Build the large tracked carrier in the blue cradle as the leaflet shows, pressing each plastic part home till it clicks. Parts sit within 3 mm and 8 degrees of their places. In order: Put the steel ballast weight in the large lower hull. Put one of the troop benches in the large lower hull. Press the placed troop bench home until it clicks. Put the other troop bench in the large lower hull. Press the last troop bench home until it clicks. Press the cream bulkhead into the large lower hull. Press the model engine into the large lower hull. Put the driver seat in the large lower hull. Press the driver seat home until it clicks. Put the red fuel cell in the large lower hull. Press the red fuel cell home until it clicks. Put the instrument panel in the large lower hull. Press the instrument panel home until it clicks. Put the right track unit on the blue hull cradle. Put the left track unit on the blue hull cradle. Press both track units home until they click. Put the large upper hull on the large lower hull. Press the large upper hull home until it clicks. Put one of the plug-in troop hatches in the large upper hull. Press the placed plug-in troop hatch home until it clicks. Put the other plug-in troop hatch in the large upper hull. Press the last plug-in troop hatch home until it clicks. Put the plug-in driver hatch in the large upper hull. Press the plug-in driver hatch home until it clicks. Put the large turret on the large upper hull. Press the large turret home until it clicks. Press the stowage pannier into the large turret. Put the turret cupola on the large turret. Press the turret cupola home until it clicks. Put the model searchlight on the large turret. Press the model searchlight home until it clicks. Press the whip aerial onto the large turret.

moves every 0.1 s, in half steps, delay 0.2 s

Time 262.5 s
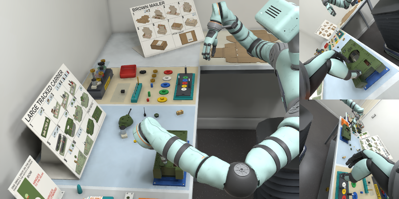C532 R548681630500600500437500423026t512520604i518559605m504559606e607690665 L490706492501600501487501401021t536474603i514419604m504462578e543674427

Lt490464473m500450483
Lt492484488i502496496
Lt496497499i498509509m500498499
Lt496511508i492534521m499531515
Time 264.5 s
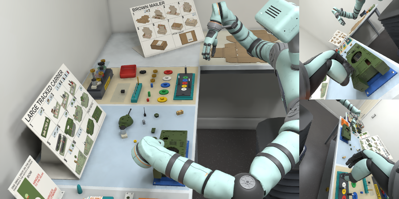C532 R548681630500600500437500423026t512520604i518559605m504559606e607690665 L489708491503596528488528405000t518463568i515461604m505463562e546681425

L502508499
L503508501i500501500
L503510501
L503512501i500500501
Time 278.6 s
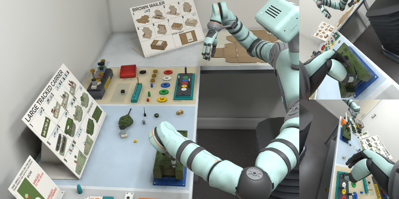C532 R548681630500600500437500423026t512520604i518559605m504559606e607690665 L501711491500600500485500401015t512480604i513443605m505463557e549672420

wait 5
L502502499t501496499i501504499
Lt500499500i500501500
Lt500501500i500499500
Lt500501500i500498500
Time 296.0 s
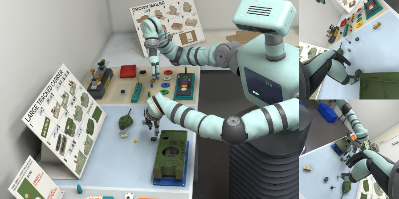C532 R488681593500600500497500400026t512520604i518559605m504559606e514690657 L482720550500600500548500412024t512486604i512436605m505463562e550678485

hold
hold
hold
hold
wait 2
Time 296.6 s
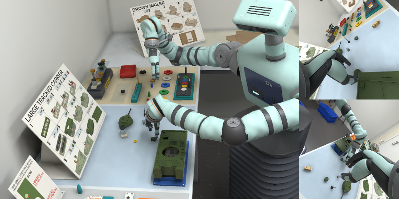C532 R488681593500600500497500400026t512520604i518559605m504559606e514690657 L481722550500600500548500412024t512486604i512436605m505463562e550679485

hold
hold
L505496497
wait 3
L503508498
L502520496
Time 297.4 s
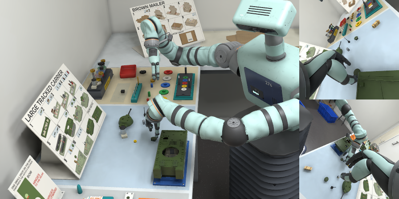C532 R488681593500600500497500400026t512520604i518559605m504559606e514690657 L482722549500600500548500412024t512486604i512436605m505463562e550679485

L502522496
L503518498
L503512498
L502508499
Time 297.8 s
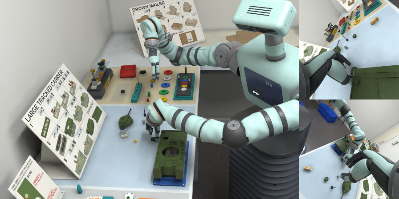C532 R488681593500600500497500400026t512520604i518559605m504559606e514690657 L482726549500600500548500412024t512486604i512436605m505463562e550681485

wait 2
Lt500497500i500502500
Lt500494500i500505500
hold
Lt500496500i500504500
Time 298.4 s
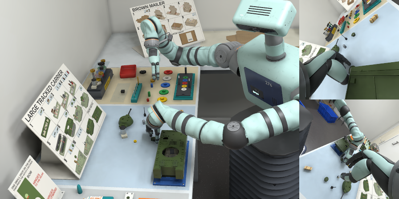C532 R488681593500600500497500400026t512520604i518559605m504559606e514690657 L481728549500600500548500412023t512486604i512436605m505463562e551682486

Lt500496500i500504500
Li500504500
Lt500496500i500505500
Lt500496500i500505500
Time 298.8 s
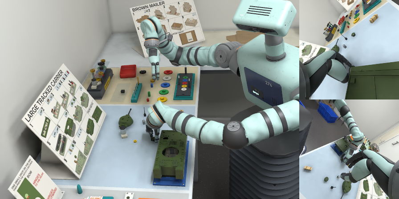C532 R488681593500600500497500400026t512520604i518559605m504559606e514690657 L481728549500600500548500412014t512479604i513441605m505463562e551682486

Lt500499500i500502500
Lt501498499i501503499m500500498
Lt501495499i501505499m500500497
hold
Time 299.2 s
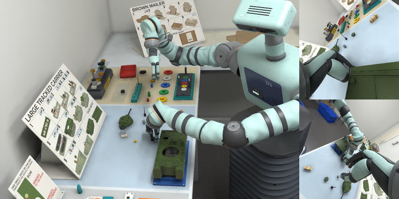C532 R488681593500600500497500400026t512520604i518559605m504559606e514690657 L481728549500600500548500412012t512478605i512443606m505463562e551682486

Lt500495499m500500498
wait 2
L504482500
L504462500
L503442498e494462494
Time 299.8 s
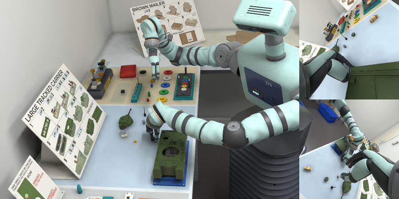C532 R488681593500600500497500400026t512520604i518559605m504559606e514690657 L481728549500600500548500412011t513478604i513444606m505463559e551682486

L506426494500498500500e496452489
L517418478500490500500
L529420459500480500500
L539446440500472500500
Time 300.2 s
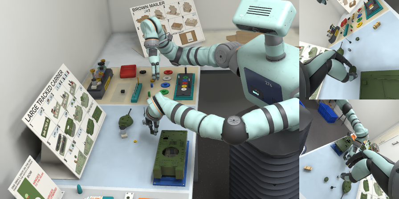C532 R488681593500600500497500400026t512520604i518559605m504559606e514690657 L482717548500600500549500413011t513477604i513444606m505463559e550675483

L544474430502468499500
L540494434502470499500
L532504448501474497500
L523512468501484497500
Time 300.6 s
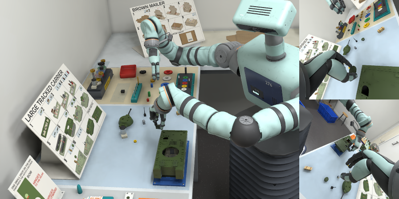C532 R488681593500600500497500400026t512520604i518559605m504559606e514690657 L489706537499600500565501424011t513477604i513444606m505463559e555667467

L513514483500492500500
L505512492
L503506498
L504502500
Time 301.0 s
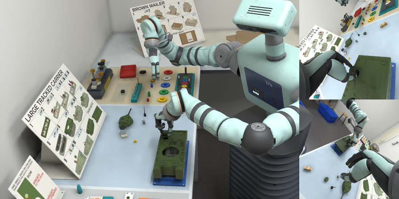C532 R488681593500600500497500400026t512520604i518559605m504559606e514690657 L494708529500600501575501433011t513477604i513444606m505463559e561666459

hold
hold
hold
hold
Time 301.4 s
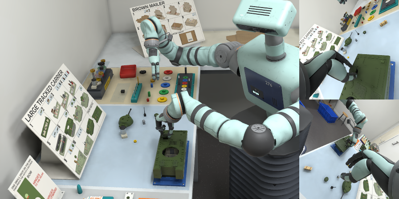C532 R488681593500600500497500400026t512520604i518559605m504559606e514690657 L494709529500600501575501433011t513477604i513444606m505463559e561667458

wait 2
L503500498505500504500
L504502495509498507500
L504504495508498505500
L503506498
L503504501
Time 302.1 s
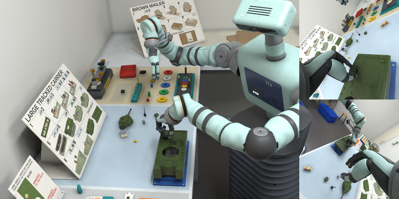C532 R488681593500600500497500400026t512520604i518559605m504559606e514690657 L494710528497600505575505434011t513477604i513444606m505463559e562669457

L503504501
L500504500
Lt502497500m500500499
hold
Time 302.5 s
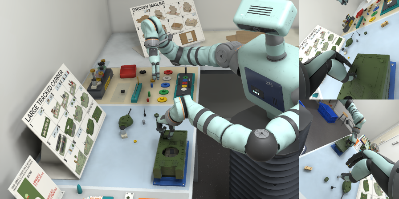C532 R488681593500600500497500400026t512520604i518559605m504559606e514690657 L494711528497600505575506434011t512477604i513444606m505463559e562670456

hold
hold
L503506501
Li500503499
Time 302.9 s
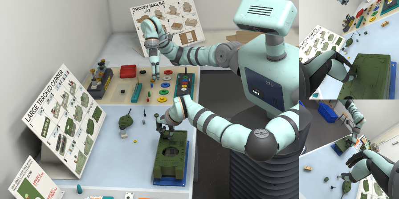C532 R488681593500600500497500400026t512520604i518559605m504559606e514690657 L494711528497600505575506434011t513478604i513444606m505463558e562670457

Lt500499500i500501500
L502506499t500501500i500499500
Lt500502500i500499500
Lt500503500i500498500
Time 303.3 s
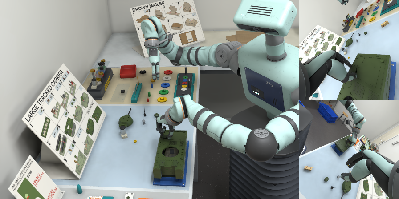C532 R488681593500600500497500400026t512520604i518559605m504559606e514690657 L494711528497600505575506434012t512478604i513443606m505463558e562670457

Lt500504500i500498500
Lt500506501i500496500
Lt500507501i500497500
Lt500508501
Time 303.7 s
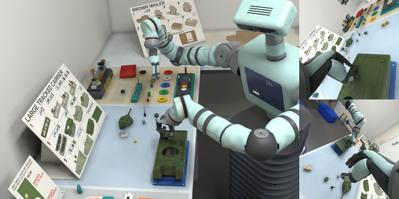C532 R488681593500600500497500400026t512520604i518559605m504559606e514690657 L494711528497600505575506434014t512478604i513441606m505463558e562670457

Lt501509501
Lt501509501
Lt501510501
Lt501511502
hold
Lt501512502
Lt501513501
L505496497
L505488497t501514501
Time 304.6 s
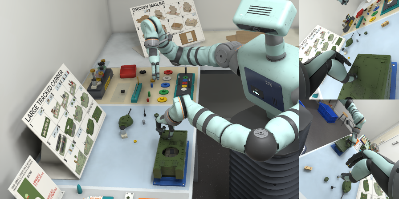C532 R488681593500600500497500400026t512520604i518559605m504559606e514690657 L494711528497600505575506434016t513480604i513438606m505463558e562670457

L503480498
L503474501t500498500m500500501
Lt499492500m500500503
Lt499491500
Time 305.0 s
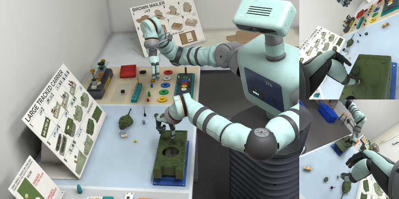C532 R488681593500600500497500400026t512520604i518559605m504559606e514690657 L494708528497600505575506434029t513493605i513438606m505463558e562669456

Lm500500503
Lt500497499
hold
hold
